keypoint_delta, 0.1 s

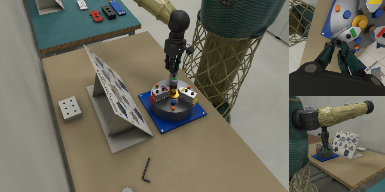R 136 665 750, 0 100 0, -79 0 -61, 17. Base. Camera 832, 1 76 65, 100 -1 0

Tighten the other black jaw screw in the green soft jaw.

R494500494488501509512501489 B500500500
